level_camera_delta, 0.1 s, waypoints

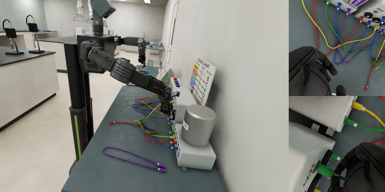R 216 484 875, 41 50 76, -5 85 -53, 0, tips 14 32 90, 16 45 92, 6 38 53, -9 36 47, -18 35 43. L -9 261 1309, -31 32 -90, -45 -88 -16, 11, tips 14 -23 91, 14 -56 92, 6 -37 62, -9 -33 55, -18 -33 50. Base. Camera 628, 4 41 91, 100 -9 0

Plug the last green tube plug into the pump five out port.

R515498500500499499500t502513493i503488492m500500500r500500500l501499500 L502501500500500500501t500500500i500500500m500501500r500500500l500500500 B500501500
